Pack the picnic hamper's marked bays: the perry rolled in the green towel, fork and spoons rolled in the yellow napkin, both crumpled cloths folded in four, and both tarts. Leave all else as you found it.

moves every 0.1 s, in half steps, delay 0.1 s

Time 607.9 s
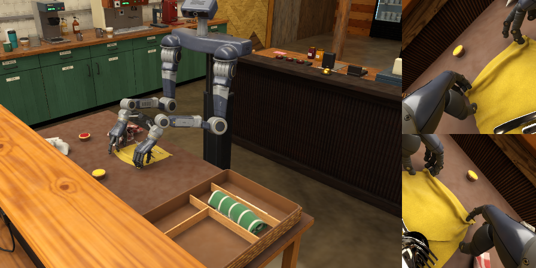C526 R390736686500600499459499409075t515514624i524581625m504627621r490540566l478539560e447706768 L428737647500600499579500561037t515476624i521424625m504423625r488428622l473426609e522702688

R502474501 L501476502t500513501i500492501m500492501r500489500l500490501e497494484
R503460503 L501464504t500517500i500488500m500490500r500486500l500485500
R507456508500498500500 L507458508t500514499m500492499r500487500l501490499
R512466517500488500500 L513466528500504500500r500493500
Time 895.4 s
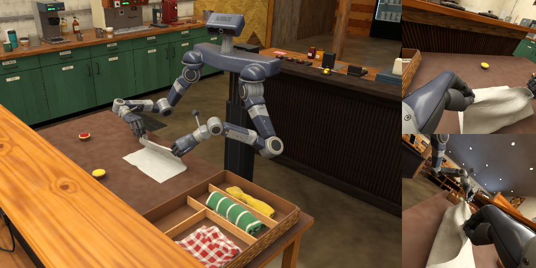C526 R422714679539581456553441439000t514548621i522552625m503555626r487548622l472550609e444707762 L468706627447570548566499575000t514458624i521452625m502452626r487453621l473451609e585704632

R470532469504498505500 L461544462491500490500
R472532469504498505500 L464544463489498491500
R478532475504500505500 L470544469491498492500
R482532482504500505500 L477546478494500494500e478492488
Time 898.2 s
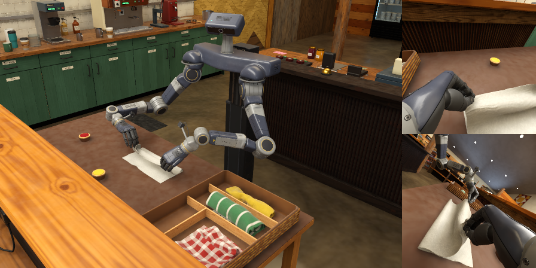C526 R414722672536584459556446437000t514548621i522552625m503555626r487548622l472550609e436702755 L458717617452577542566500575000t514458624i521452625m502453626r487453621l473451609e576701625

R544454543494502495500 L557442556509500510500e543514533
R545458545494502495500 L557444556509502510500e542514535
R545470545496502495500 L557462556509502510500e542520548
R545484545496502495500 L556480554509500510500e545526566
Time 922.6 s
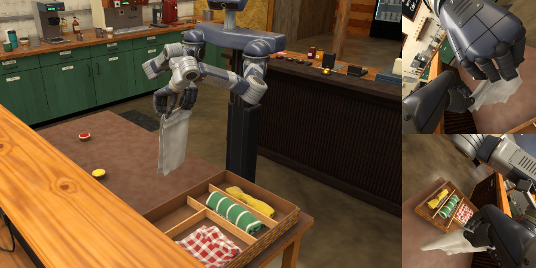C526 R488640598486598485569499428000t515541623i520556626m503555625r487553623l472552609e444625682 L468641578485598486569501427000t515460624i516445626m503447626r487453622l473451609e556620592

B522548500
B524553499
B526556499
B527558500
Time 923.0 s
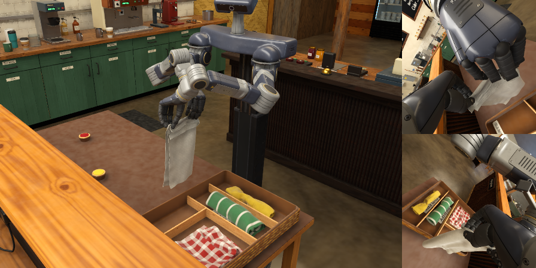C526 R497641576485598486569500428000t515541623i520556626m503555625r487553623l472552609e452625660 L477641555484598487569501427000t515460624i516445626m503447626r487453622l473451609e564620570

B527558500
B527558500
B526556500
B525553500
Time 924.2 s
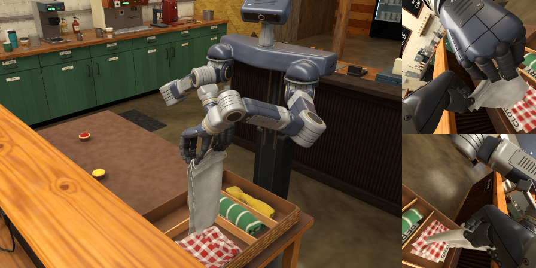C526 R520641514485598486569500427000t515541623i520556626m503555625r487553623l472552609e474625600 L500641493484598487568501427000t515460624i516445626m503447626r487453622l473451609e587620509

hold
hold
hold
hold
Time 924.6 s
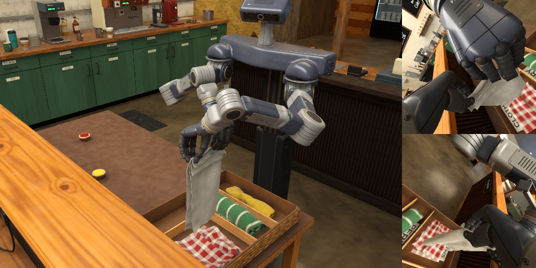C526 R519640516485598485569499427000t515541623i520556626m503555625r487553623l472552609e474625600 L499640495484598486568501427000t515460624i516445626m503447626r487453622l473451609e587620510

R500500500 L502500499
L500498506
hold
hold
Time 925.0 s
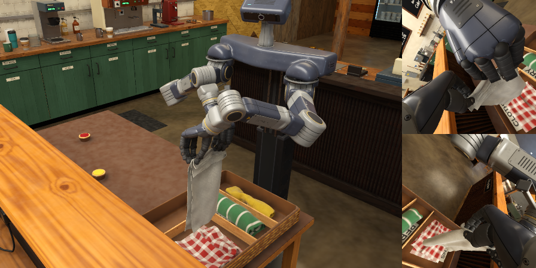C526 R520640514485598486569500428000t515541623i520556626m503555625r487553623l472552609e475624600 L500641494484598487568501427000t515460624i516445626m503447626r487453622l473451609e587620510

hold
hold
hold
hold
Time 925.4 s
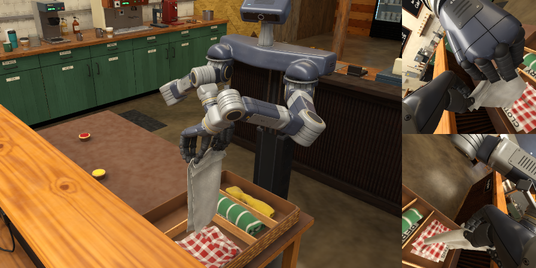C526 R520641515485598486569500427000t515541623i520556626m503555625r487553623l472552609e475625600 L500641494484598487568501427000t515460624i516445626m503447626r487453622l473451609e587620510

hold
hold
hold
hold
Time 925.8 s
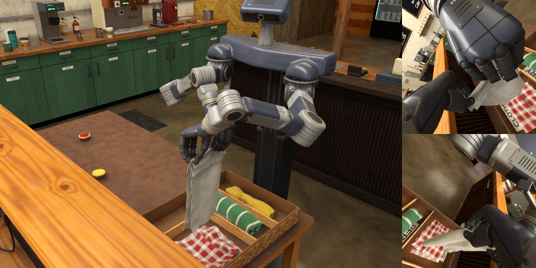C526 R520641515485598486569500427000t515541623i520556626m503555625r487553623l472552609e475625600 L500641494484598487568501427000t515460624i516445626m503447626r487453622l473451609e587620510

R501498504
hold
hold
hold
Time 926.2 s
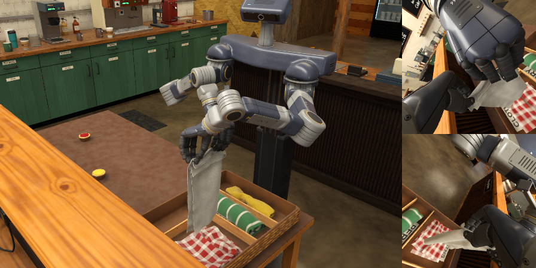C526 R520641515485598486569500427000t515541623i520556626m503555625r487553623l472552609e475625600 L500641494484598487568501427000t515460624i516445626m503447626r487453622l473451609e587620510

hold
hold
hold
hold
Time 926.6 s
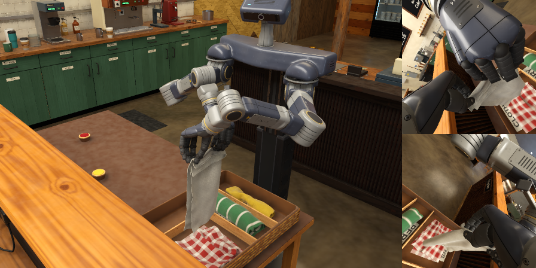C526 R520641515485598486569500427000t515541623i520556626m503555625r487553623l472552609e475625600 L500641494484598487568501427000t515460624i516445626m503447626r487453622l473451609e587620510

hold
hold
hold
hold
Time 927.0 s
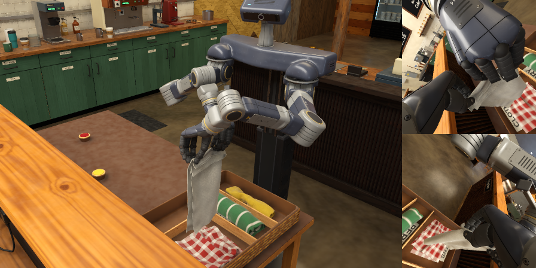C526 R520641515485598486569500427000t515541623i520556626m503555625r487553623l472552609e475625600 L500641494484598487568501427000t515460624i516445626m503447626r487453622l473451609e587620510

hold
hold
hold
hold
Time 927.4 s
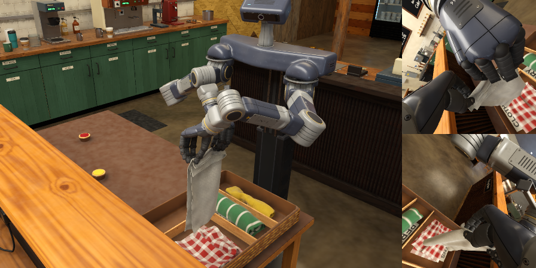C526 R520641515485598486569500427000t515541623i520556626m503555625r487553623l472552609e475625600 L500641494484598487568501427000t515460624i516445626m503447626r487453622l473451609e587620510

hold
hold
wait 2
R515498487 L514498485
R531500470 L530500468
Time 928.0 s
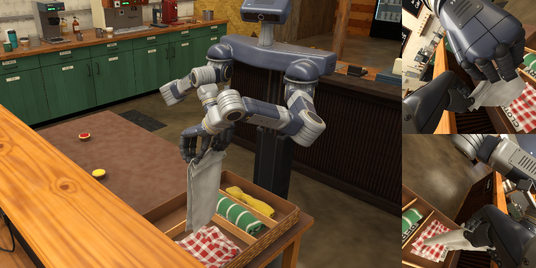C526 R520641514485598486569500427000t515541623i520556626m503555625r487553623l472552609e476624599 L500641494484598487568501427000t515460624i516445626m503447626r487453622l473451609e587620509

R538500461 L538500459
R540498461 L538500459
R538498461 L535498462
R535498464 L533498465
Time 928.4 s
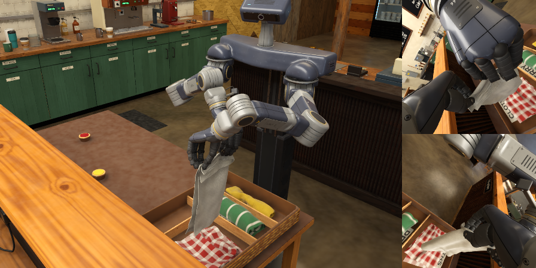C526 R528641505485598486569500427000t515541623i520556626m503555625r487553623l472552609e486621592 L508641484484598487568502427000t515460624i516445626m503447626r487453622l473451609e590619509

R533498465 L533498465e504486499
R535498464 L533500463e502484499
R536498462 L535500462
R535498464 L534500467
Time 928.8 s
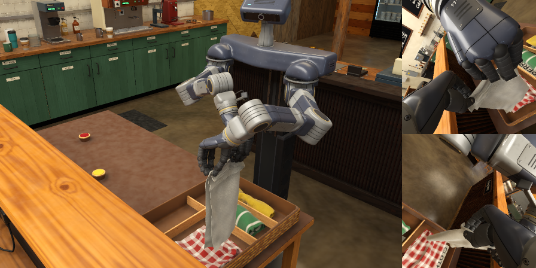C526 R534641497485598486569500427000t515541623i520556626m503555625r487553623l472552609e494618588 L515641476484598487568501427000t515460624i516445626m503447626r487453622l473451609e591617509

R523498480 L519498482
hold
hold
hold
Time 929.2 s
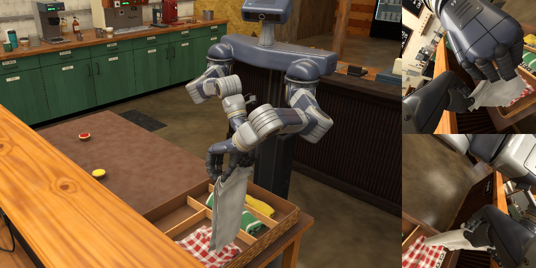C526 R539641492485598486569500427000t515541623i520556626m503555625r487553623l472552609e502616585 L520641471484598487568502427000t515460624i516445626m503447626r487453622l473451609e591616509

hold
R503500503 L503500503
R503508503e502504501 L502510501e496506501
R501524504e502522499 L501524504e494522502
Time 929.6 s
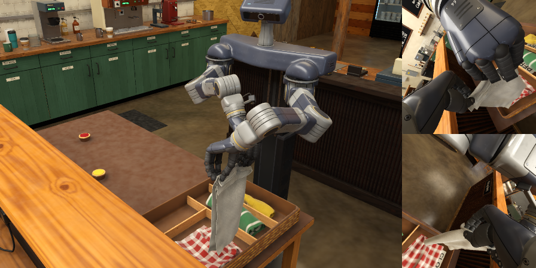C526 R539641492485598486569500427000t515541623i520556626m503555625r487552623l472552609e502616585 L519641471484598487568501427000t515460624i516445626m503447626r487453622l473451609e591616509

R499538504e504540499 L499538504e494538502
R499546504e502546499 L497546505e494544502
R499544504e502542499 L499546504e498546499
R500532506e502532499 L501534504e496536501
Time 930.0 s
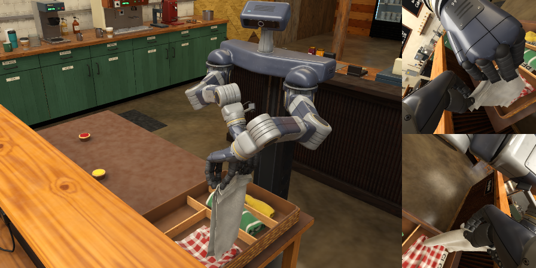C526 R539650492485598486569500427000t515541623i520556626m503555625r487552623l472552609e501623585 L519650471484598487568501427000t515460624i516445626m503447626r487453622l473451609e591623509

R502526506e504526501 L501526504e494528500
R502526506e504530499 L502526506e492528502
R502520506e508528498 L500520506e492524502
hold
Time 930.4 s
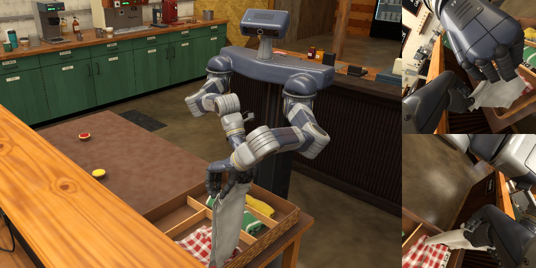C526 R539657492485598486569500427000t515541623i520556626m503555625r487552623l472552609e501631585 L519657471484598487568501427000t515460624i516445626m503447626r487453622l473451609e592631509

R499498504
hold
hold
hold
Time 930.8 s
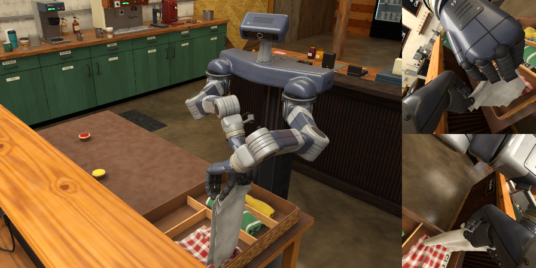C526 R539658492485598486569500427000t515541623i520556626m503555625r487552623l472552609e502632585 L519658471484598487568501427000t515460624i516445626m503447626r487453622l473451609e591632509

hold
hold
R495512512 L495514510
R491524517 L490526516
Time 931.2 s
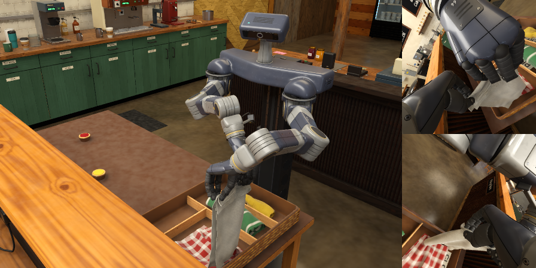C526 R539658492485598486569500427000t515541623i520556626m503555625r487552623l472552609e502632585 L519658471484598487568501427000t515460624i516445626m503447626r487453622l473451609e591632509

R489530518 L488530516498498501500
R487530521498500499500 L486530517
R481530527 L480530525
R473532533 L473532533
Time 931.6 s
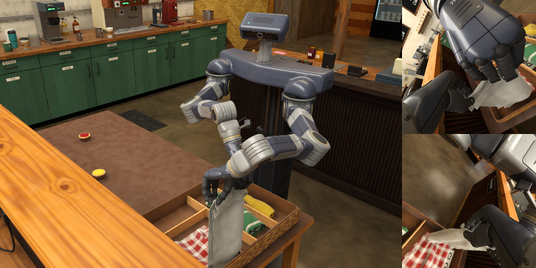C526 R536665495485598485569499427000t515541623i520556626m503555625r487552623l472552609e495639587 L517665474484598486569501428000t515460624i516445626m503447626r487453622l473451609e593638509

R468532539 L467534537
R466534540e456530528 L465534538
R467534537e461528529 L465532536
R467532537e463528530 L467534535
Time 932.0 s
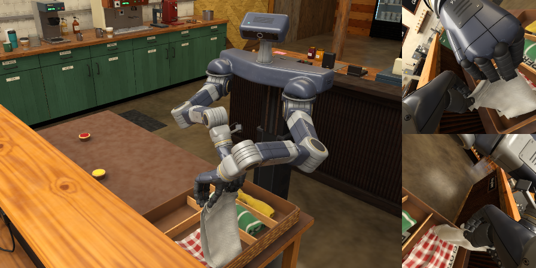C526 R529672502485598484569499427000t515541623i520556626m503555625r487552623l472552609e485646593 L510672481484598486569501428000t515460624i516445626m503447626r487453622l473451609e592644510

R467532537 L467534537
R469532536 L467534537e487516504
R467532537 L467532535
R467534537 L467532535
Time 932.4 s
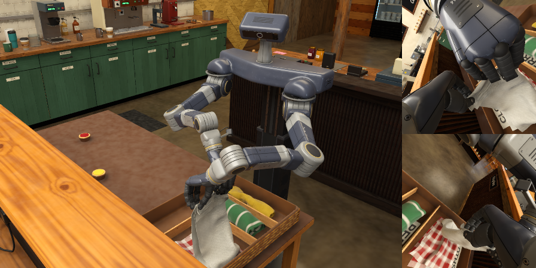C526 R522680509486598484569499427000t515541623i520556626m503555625r487553623l472552609e477653600 L502680488484598486569501428000t515460624i516445626m503447626r487453622l473451609e590649511

R465534538 L465532538
R465532538 L465532538
R466530540 L465532538
R466530540 L465532538
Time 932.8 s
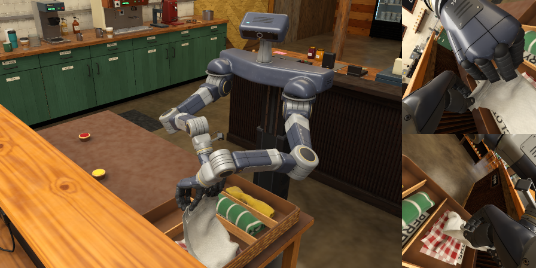C526 R514688517486598484569499428000t515541623i520556626m503555625r487552623l472552609e471661609 L494688496484598486569501428000t515460624i516445626m503447626r487453622l473451609e586653512

R465532538 L464530538e475510508
R465532538 L465532538
R465530538e483520541 L465532538
R465530538 L465532536
